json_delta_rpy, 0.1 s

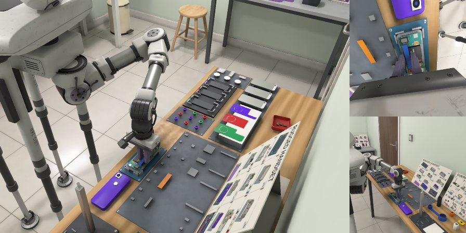R 564 -77 38, 0 0 -100, -99 15 0, 17. Base. Camera 918 -726 870, -26 71 -65, 93 37 3

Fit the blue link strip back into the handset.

{"arm": {"position": {"x": 0.0, "y": -0.2, "z": 1.5}, "grip": 0.23}}
